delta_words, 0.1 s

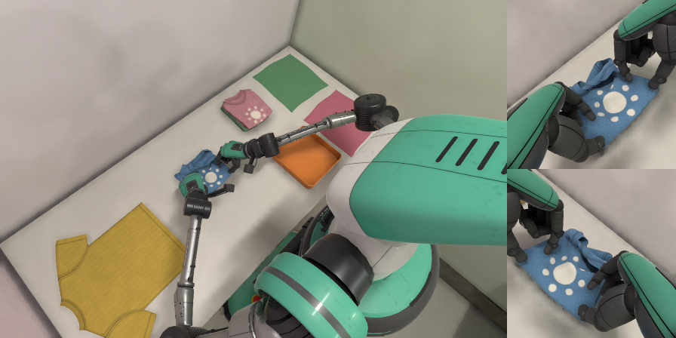R -9 948 497, -18 97 -13, -89 -10 44, 14, tips 15 26 124, 15 67 125, 6 44 74, -10 40 66, -21 39 60. L -82 949 412, 15 97 18, 46 10 -88, 14, tips 15 -26 125, 15 -67 125, 7 -44 75, -10 -40 66, -21 -39 59. Base. Camera 992, 9 88 46, 100 -10 0

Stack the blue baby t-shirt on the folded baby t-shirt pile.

R left 2 down 10 close 1t500500500i500501500m500500500r500501500l500500500 L left 2 down 10 away 2 tipaway 0t500501500i500500500m500500500r500500499l500500500 B500500500
